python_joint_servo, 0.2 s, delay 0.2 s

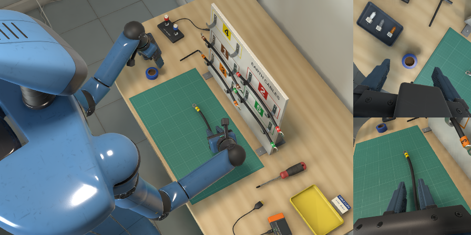R joints 4 10 85 51 -82 103, 551 -79 814, 25 75 -62, 95 -32 0, 27. L joints 12 14 105 2 -103 1, 552 307 877, 27 3 -96, 20 -98 3, 94. Torso joints 651. Base. Camera -117 -750 2544, 30 40 -86, 78 -62 -2
right.servo_j([0.072, 0.167, 1.482, 0.882, -1.423, 1.789])
right.gripper.move(0.027)
left.servo_j([0.204, 0.244, 1.828, 0.028, -1.797, 0.011])
left.gripper.move(0.094)
torso.move(0.651)
base.move(0.000, 0.000, 0.000)

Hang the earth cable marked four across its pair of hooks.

right.servo_j([0.061, 0.178, 1.369, 0.896, -1.349, 1.715])
left.servo_j([0.204, 0.244, 1.829, 0.028, -1.797, 0.011])
